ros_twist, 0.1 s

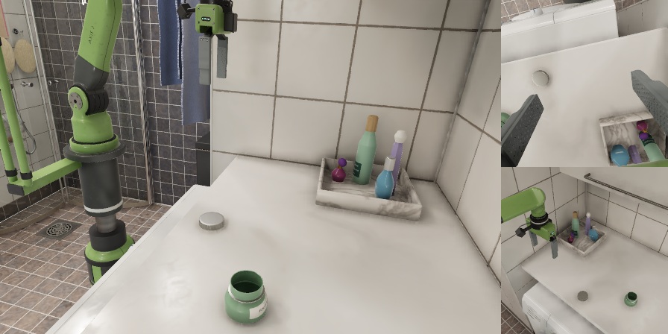R 395 -62 281, -2 0 -100, -4 100 0, 104. Camera 661 -766 376, -22 90 -39, 97 26 5

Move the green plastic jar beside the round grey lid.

twist: {linear: {x: 0.089, y: -0.166, z: -0.095}, angular: {x: -0.15, y: 0.33, z: 1.09}}
gripper: {position: 0.104}
